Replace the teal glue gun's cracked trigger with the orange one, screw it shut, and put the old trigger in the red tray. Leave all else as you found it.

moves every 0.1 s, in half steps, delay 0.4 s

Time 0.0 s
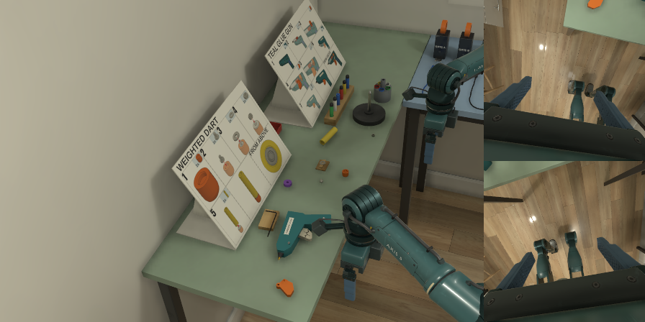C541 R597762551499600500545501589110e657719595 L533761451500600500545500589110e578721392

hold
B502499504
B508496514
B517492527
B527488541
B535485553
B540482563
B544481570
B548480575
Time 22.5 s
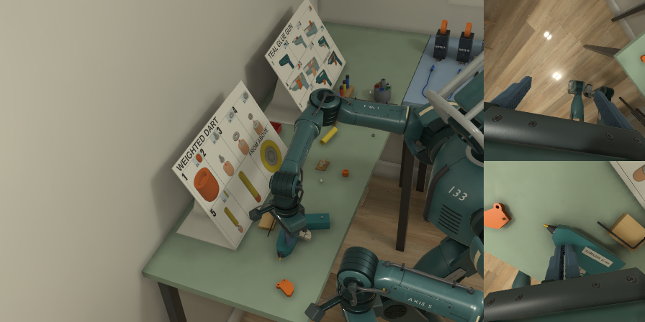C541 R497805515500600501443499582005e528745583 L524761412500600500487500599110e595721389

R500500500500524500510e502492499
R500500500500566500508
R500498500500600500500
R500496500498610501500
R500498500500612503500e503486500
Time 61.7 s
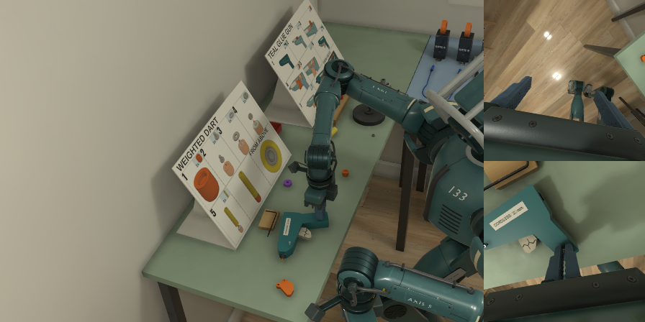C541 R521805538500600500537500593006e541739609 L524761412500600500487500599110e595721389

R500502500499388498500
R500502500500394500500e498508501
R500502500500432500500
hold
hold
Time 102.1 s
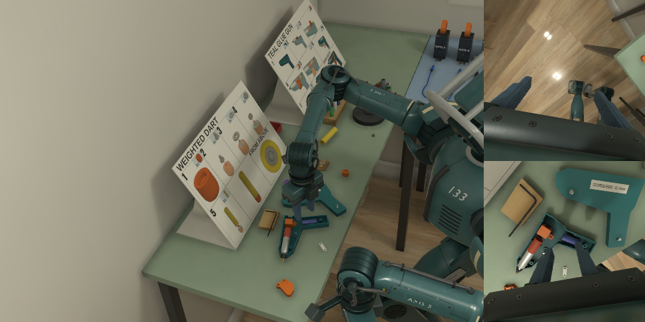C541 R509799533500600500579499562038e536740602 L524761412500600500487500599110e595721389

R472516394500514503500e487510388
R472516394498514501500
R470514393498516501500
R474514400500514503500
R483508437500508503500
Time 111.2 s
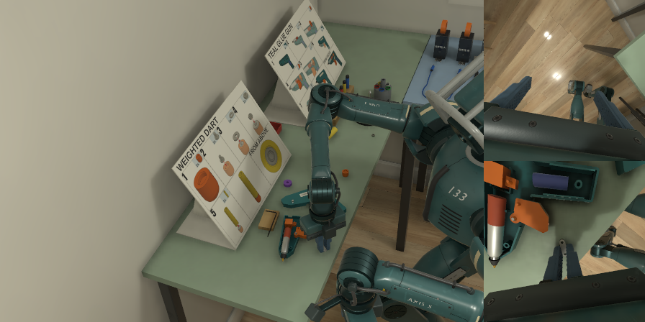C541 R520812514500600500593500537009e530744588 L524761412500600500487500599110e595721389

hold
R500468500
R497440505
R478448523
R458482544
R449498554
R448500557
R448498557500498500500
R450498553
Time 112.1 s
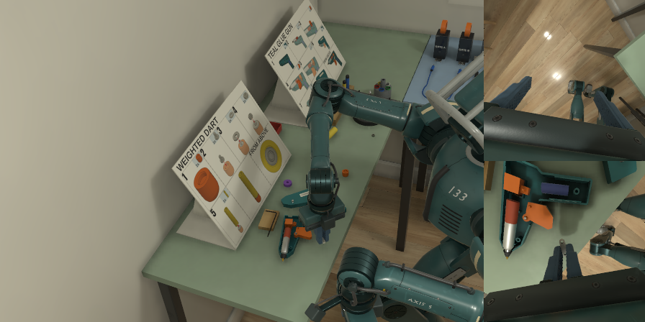C541 R519804516500600500593500537008e531740590 L525761412500600500487500599110e595721389

R469500532
R489500512
hold
hold
hold
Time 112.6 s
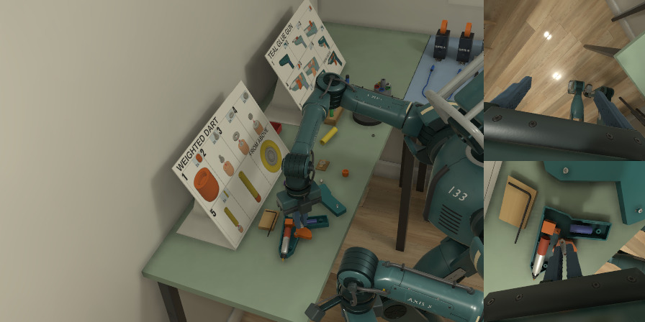C541 R505803530501600499593500538008e534743600 L524761412500600500487500599110e595721389

hold
hold
R502500499
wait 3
R499508498
R500514497500502500500
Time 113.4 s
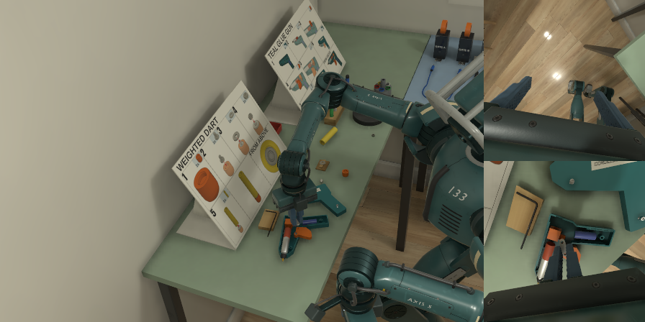C541 R504803532500600500593500538008e535743600 L524761412500600500487500599110e595721389

R500512497
hold
hold
hold
hold
hold
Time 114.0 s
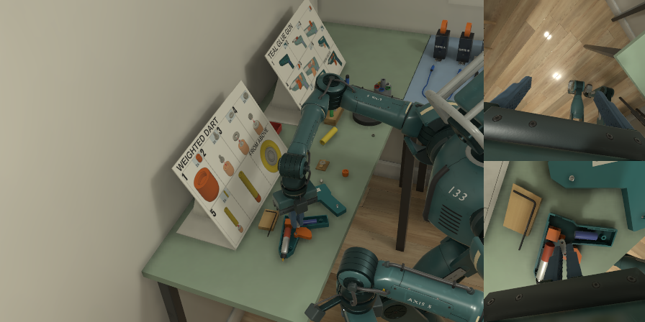C541 R504805531500600500593500537008e534744600 L524761412500600500487500599110e595721389

hold
R500500503e502492499
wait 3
R500504500
R500508500
R500512500
R500512500
hold
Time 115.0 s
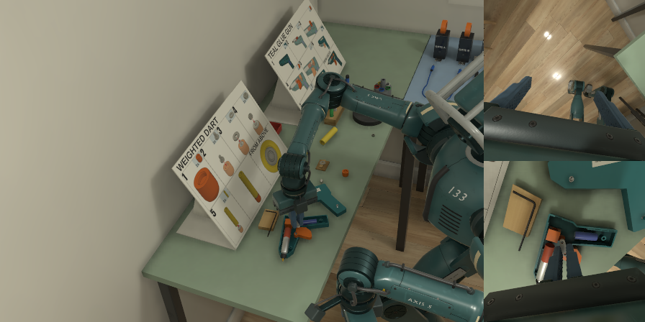C541 R504805532500600500593500537008e534743600 L524761412500600500487500599110e595721390

hold
hold
R500500500500500500505
hold
hold
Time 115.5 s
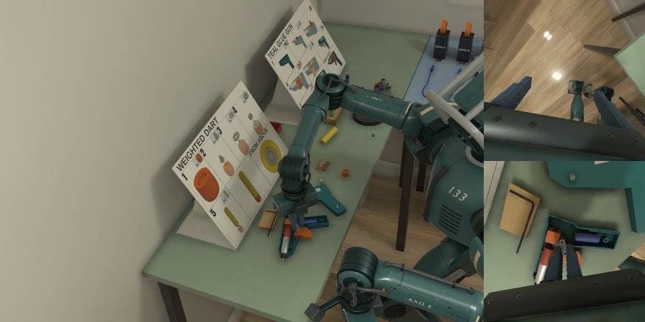C541 R504807532500600500593500537008e534744600 L524761412500600500487500599110e595721390

hold
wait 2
R500476500
R505456503500500500533
R533468528501494502500
R566494557501486502500
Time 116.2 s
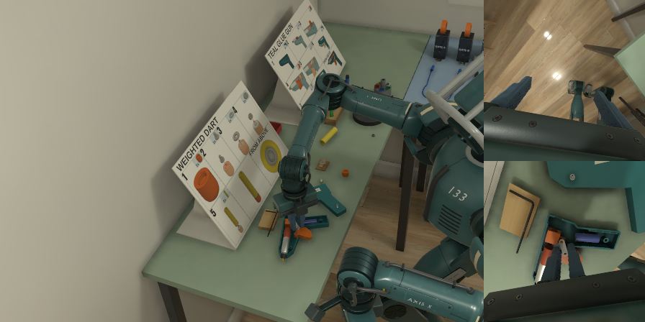C541 R504807532500600500593500537013e534744600 L524761412500600500487500599110e595721390

R582510573500482500500
R584510573499482498500
R584512573500482497500
R579510567502484499500e566512573
R551506544502490499500
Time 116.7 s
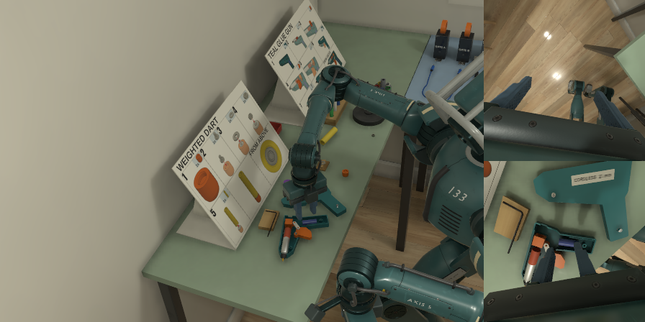C541 R513802539499600500590501543038e539742607 L524761412500600500487500599110e595721389

hold
R501502502
R500502500
R501504502
R500514503
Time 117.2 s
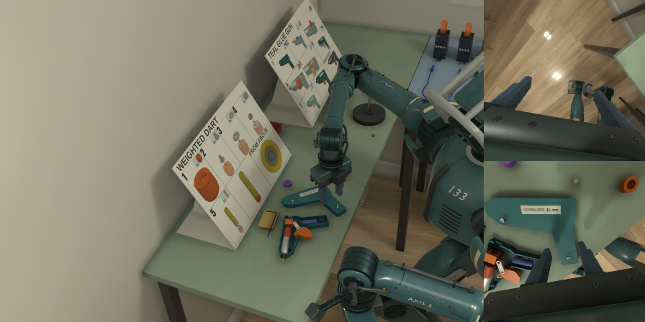C541 R530804555499600500584501554046e554745626 L525761413500600500487500599110e595721389

R500526503497500500500
R500532503
R500528500
R500516500
hold
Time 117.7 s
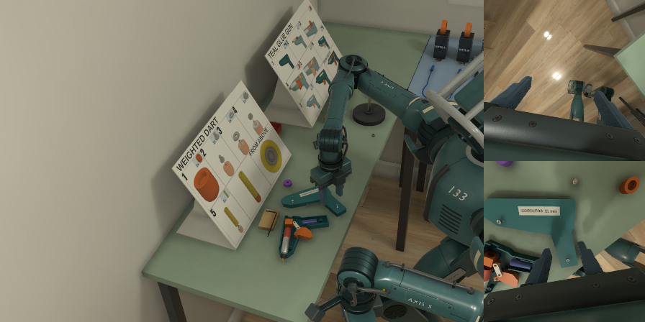C541 R530806555500600500584500554046e554746626 L524761412500600500487500599110e595721389

R500500500
R500500500500500500460
R499500498500500500460
R500500500500500500460
R500500500500502500464
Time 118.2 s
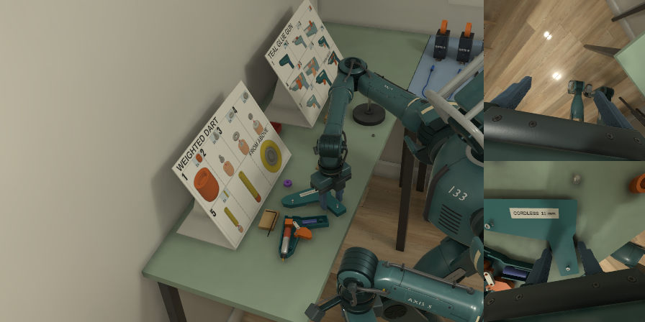C541 R530811555500600499584500554046e554748626 L524761412500600500487500599110e595721389

hold
hold
R500464500
R496436495500492500500
R478448476500460500500e480470475
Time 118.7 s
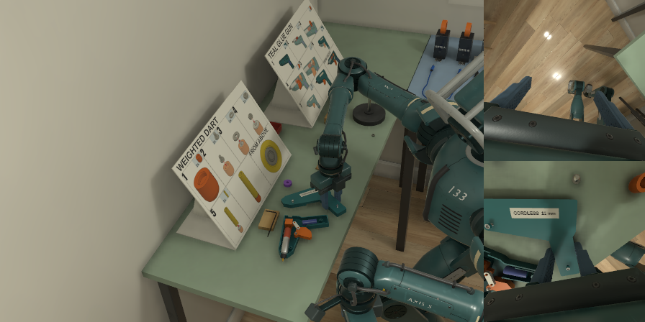C541 R530811555500600499585500553035e554748626 L524761412500600500487500599110e595721389

R459482459502426499500
R447498447502408499500
R448500444500404500500
R449500446498404501500
R451502449498410501500e463498450
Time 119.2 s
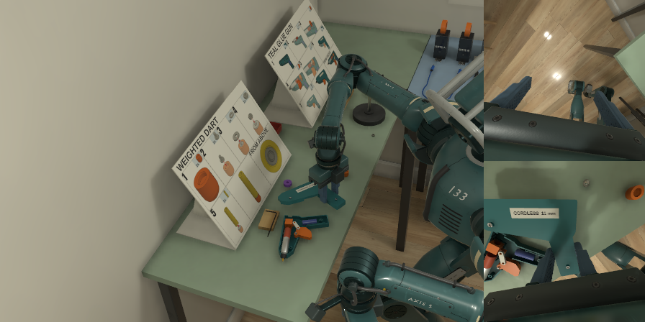C541 R527802552500600499573500568035e553745625 L525761413500600500487500599110e595721389

R469502468500442500500
hold
R500498500
R500500500498500501500
hold
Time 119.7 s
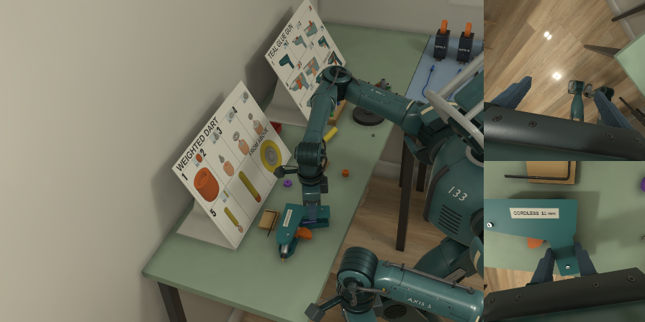C541 R514802538501600500500500600035e540744610 L524761412500600500487500599110e595721389

R500500500
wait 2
R500514500501500502500
R500526500
R502522499
hold
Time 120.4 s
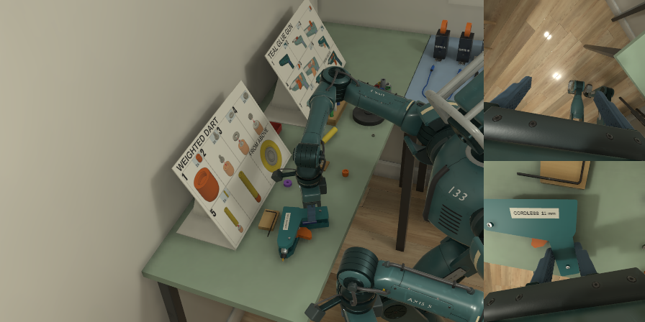C541 R514802538500600500496500600035e539744608 L524761412500600500487500599110e595721389

hold
hold
R498502501
R497506503
R498506501
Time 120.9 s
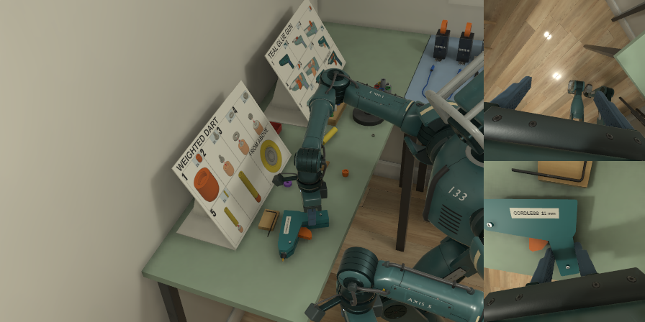C541 R514806538500600501496499600035e538745608 L524761412500600500487500599110e595721389

R500504497
hold
R503500497
R503500500
R503500503
hold
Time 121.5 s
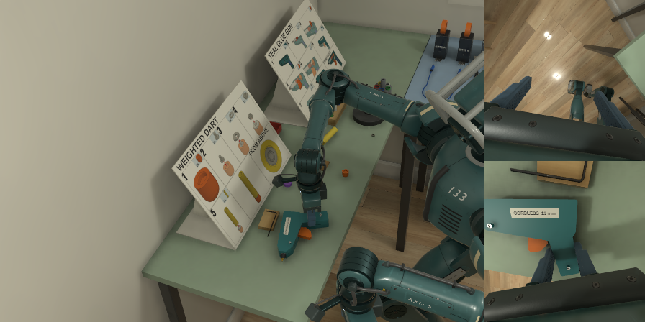C541 R514807538499600501496499600035e538746608 L524761412500600500487500599110e595721389

R500502503
R497502503
R496502501
R497500497
hold
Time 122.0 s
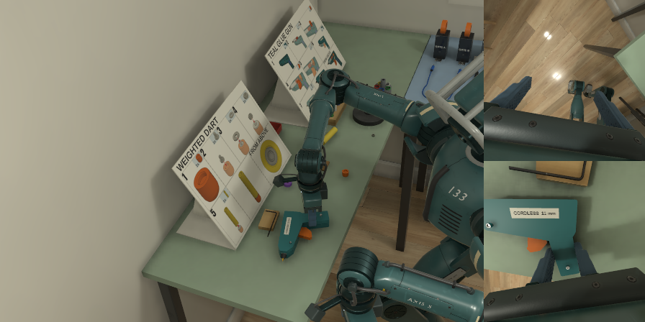C541 R514807538499600501496499600035e538746608 L524761412500600500487500599110e595721389

R502500499
R503502500500500500511
hold
hold
hold
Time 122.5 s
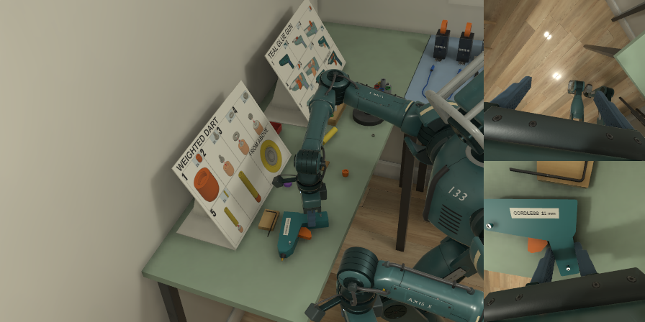C541 R513807538499600501496499600035e538746608 L524761412500600500487500599110e595721389

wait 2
R500478500
R500460500500492500471
R507466499500458500500
R517486502500422500500
R521496501499402498500e504502505
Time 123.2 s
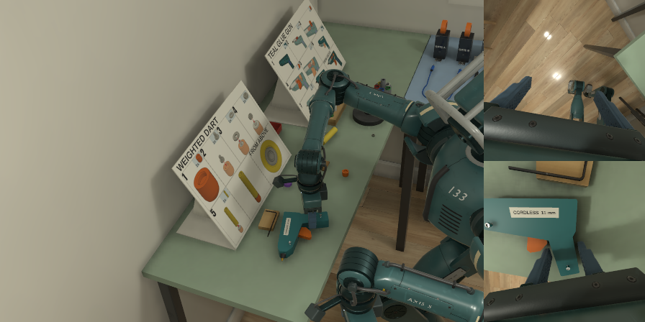C541 R514808538499600501496499600046e538746608 L524761412500600500487500599110e595721389

R521498501500398497500e504498505
R521498501500398497500
R521498501500406500500
R514498502500440500500
R504500499500476500500
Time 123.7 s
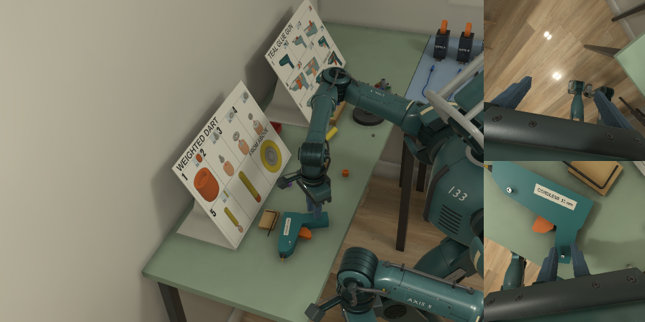C541 R517801538499600500451499587019e539745609 L524761412500600500487500599110e595721389

hold
hold
R500504500
R500510500502500499500
R502516499
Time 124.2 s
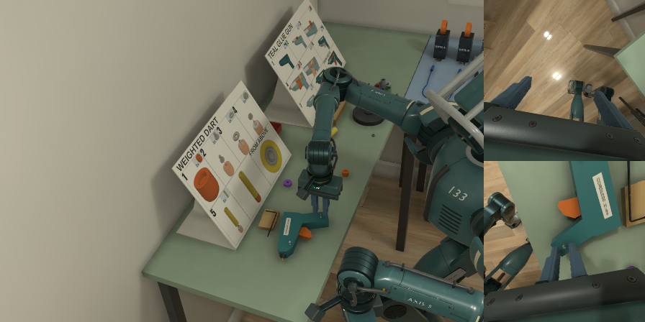C541 R521801538499600500408499540017e540746611 L524761412500600500487500599110e595721389

R500518497
R500512500
hold
hold
R500500500500500500483
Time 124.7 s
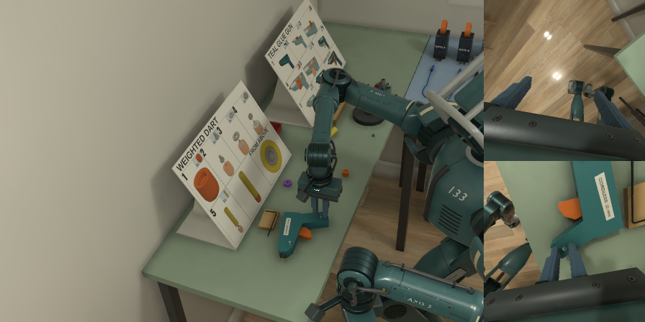C541 R521803538500600501408499540017e539746610 L524761412500600500487500599110e595721389

hold
hold
hold
R500500500500508500500
R500500500500544500500
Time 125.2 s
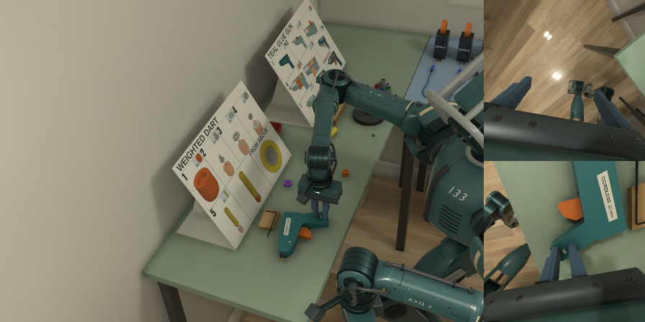C541 R521804538500600501408500540014e539747610 L524761412500600500487500599110e595721389

R500500500501582502500e500490497
R500500500500602503500
R500500500500606503500
R500500500498608501500
R500500500500608500500e502488499
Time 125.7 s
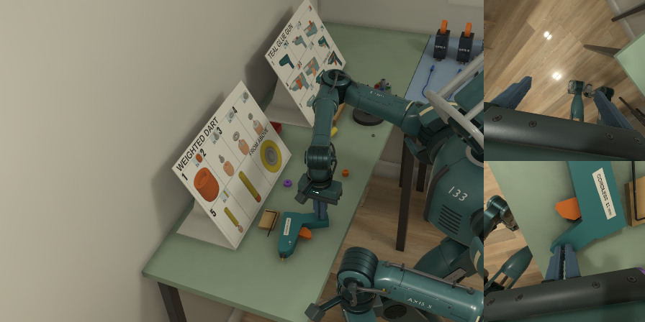C541 R521804538500600501414500551005e539747610 L524761412500600500487500599110e595721389

R500500500501608502500
R500500500501608502500
R500500500500608503500
R500500500500608503500e503490500
R500500500500606503500
